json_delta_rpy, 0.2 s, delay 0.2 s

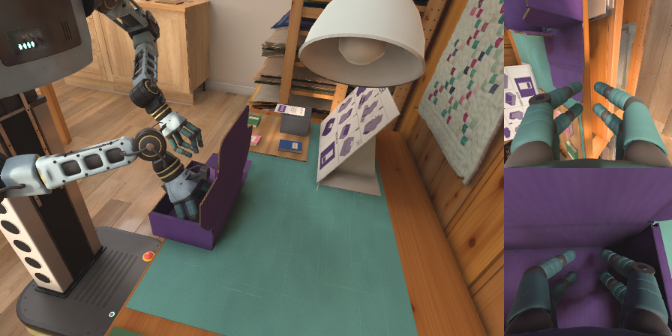R 460 -37 733, 58 -3 -81, -6 -100 0, 33, tips 18 -25 131, 19 24 131, -19 25 131, -19 -25 131. L 318 226 742, 68 -2 -73, -73 5 -68, 15, tips 18 16 131, 19 -16 131, -19 -15 131, -19 15 131. Base. Camera 642 -495 1246, -14 79 -59, 97 22 7

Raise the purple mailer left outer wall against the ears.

{"left": {"position": {"x": 0.5, "y": 1.8, "z": -26.2}, "rotation": {"roll": -10.6, "pitch": -5.8, "yaw": 7.7}}}
